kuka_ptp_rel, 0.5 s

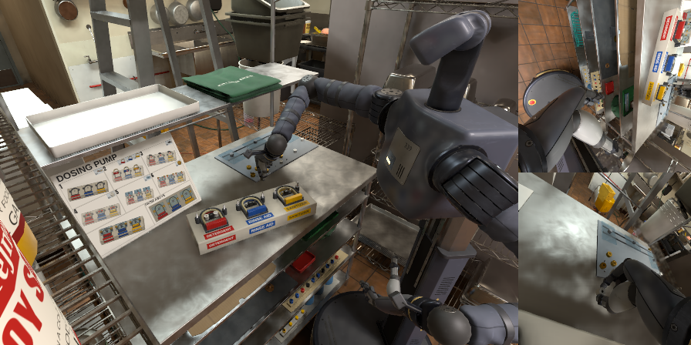R joints 89 56 -114 115 52 -95 137, 472 -340 77, 0 0 -100, 32 -95 0, 4, tips 15 34 124, 16 60 126, 7 45 63, -10 41 57, -21 40 51. L joints -53 23 27 138 90 -78 61, 193 176 101, -13 -99 -5, -51 3 86, 96, tips 15 12 123, 21 -106 124, 4 -106 125, -13 -107 122, -28 -104 102. Torso joints 783. Base. Camera 531 671 771, -4 -83 -56, -100 6 -1

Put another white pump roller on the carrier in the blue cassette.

R: PTP_REL {A1 0.16, A2 -19.34, A3 4.99, A4 -10.99, A5 9.84, A6 -6.63, A7 7.02}
R: GRIP(0.0)
R: SET_thumb({thumb_x 1.0, thumb_y -0.4, thumb_z 0.8})
R: SET_ring({ring_x -1.1, ring_y 2.9, ring_z -0.9})
R: SET_little({little_x -0.3, little_y 0.9, little_z -0.8})
L: PTP_REL {A1 -0.03, A2 0.09, A3 0.21, A4 0.26, A5 0.16, A6 -0.06, A7 0.29}
SET_torso({t1 -1.8})
